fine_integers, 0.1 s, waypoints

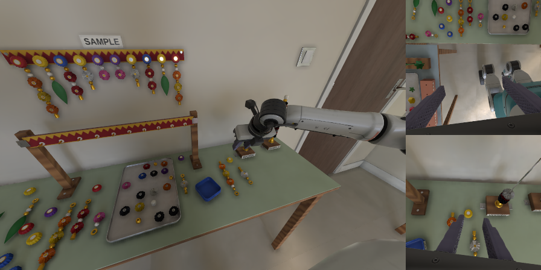R 504 -391 139, 51 -15 -85, -28 -96 0, 42. L 260 267 378, 0 0 -100, 0 -100 0, 128. Head -26 33. Camera 150 -38 510, 75 -36 -55, -43 -90 0
50414,-39091,13929,29155,-4208,8359,4191,26005,26709,37787,-31412,-2,8,12800,-4457,5828

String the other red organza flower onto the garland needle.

52834,-24743,13929,29356,-2753,9164,4191,26018,26718,37783,-31417,-79,1,12800,-4434,5827
